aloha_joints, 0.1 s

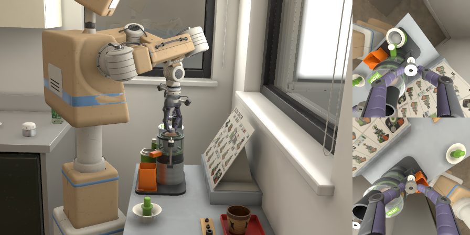R joints 105 -1 -111 96 -67 12 -15, 346 -60 1050, 0 0 -100, -93 -38 0, 23, tips 0 -20 146, 0 19 146. L joints 103 2 -116 74 -69 19 5, 440 113 1050, 0 0 -100, 92 38 0, 23, tips 0 19 146, 0 -20 146. Torso joints 647. Base. Camera -472 -1448 1525, 50 83 -26, 86 -51 4
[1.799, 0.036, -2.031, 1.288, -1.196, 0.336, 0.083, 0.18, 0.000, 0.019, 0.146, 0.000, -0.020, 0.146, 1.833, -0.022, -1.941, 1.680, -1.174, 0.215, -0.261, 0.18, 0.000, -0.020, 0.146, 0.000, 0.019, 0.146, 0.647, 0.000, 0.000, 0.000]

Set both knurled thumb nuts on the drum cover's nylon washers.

[1.787, 0.035, -2.036, 1.283, -1.188, 0.328, 0.081, 0.07, 0.000, 0.009, 0.142, 0.000, -0.004, 0.141, 1.821, -0.022, -1.948, 1.679, -1.168, 0.202, -0.262, 0.07, 0.000, -0.010, 0.143, 0.000, 0.004, 0.141, 0.647, 0.000, 0.000, 0.000]
